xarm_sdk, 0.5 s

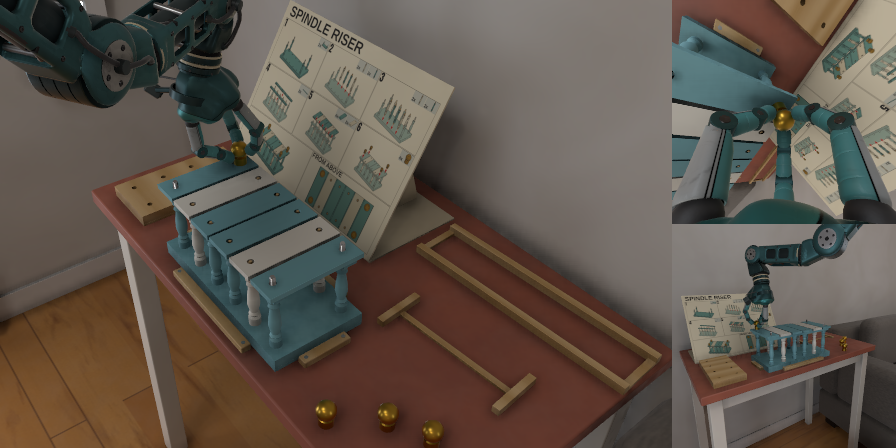R 578 13 165, 34 -17 -93, 83 -41 38, 23, tips 0 -20 152, 17 10 152, -17 10 152. Base. Camera -227 -509 763, 72 32 -62, 41 -91 1
arm.set_servo_cartesian([577.8, 12.5, 165.1, 157.8, 0.5, 63.7])
arm.set_gripper_position(130)
arm.move_thumb(0.0, -19.6, 151.7)
arm.move_index(16.7, 9.6, 151.7)
arm.move_middle(-17.3, 10.0, 151.6)
base.move(0.0, 0.0, 0.0)

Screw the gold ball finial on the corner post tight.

arm.set_servo_cartesian([578.9, 13.6, 164.8, 158.1, 0.4, 7.5])
arm.set_gripper_position(44)
arm.move_thumb(0.0, -9.8, 147.5)
arm.move_index(4.5, 2.1, 145.4)
arm.move_middle(-5.2, 2.5, 145.4)
